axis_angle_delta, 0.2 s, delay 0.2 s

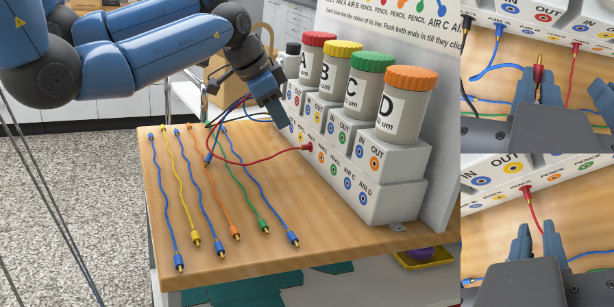R 599 -12 121, 54 5 -84, -11 -99 -13, 17. L 597 104 151, 53 -12 -84, 0 -99 14, 11. Base. Camera 286 -693 415, 26 85 -46, 96 -27 5

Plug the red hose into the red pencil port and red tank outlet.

right position: -4.8 -2.9 1.7; rotation: -0.26 0.08 -0.96 7.6
left position: 3.2 -0.2 -2.2; rotation: 1.00 0.02 0.00 7.1; gripper: 0.0
base: 0.0 0.0 0.0
